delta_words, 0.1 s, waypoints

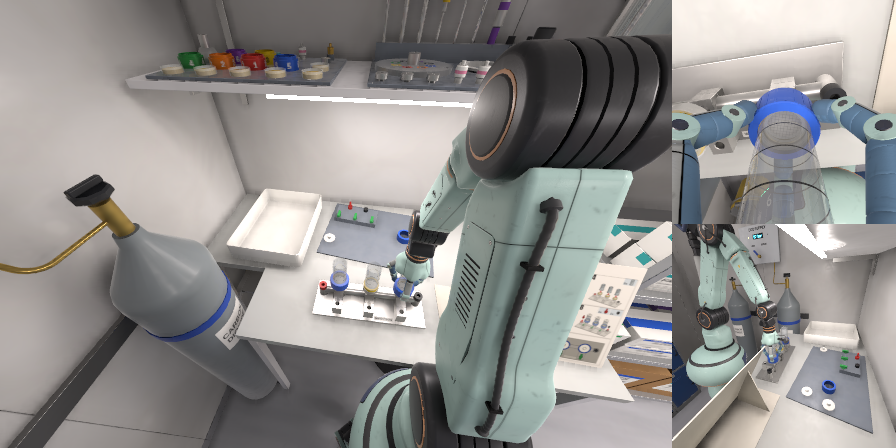R 210 613 367, 0 100 0, 69 1 -72, 51, tips 0 -33 145, 29 17 145, -30 17 145. Base. Camera 724, 0 69 72, 100 0 0

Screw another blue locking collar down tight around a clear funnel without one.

R right 1 down 2 near 1 cw 42 close 15t500532485i460478474m540478475 B500500500
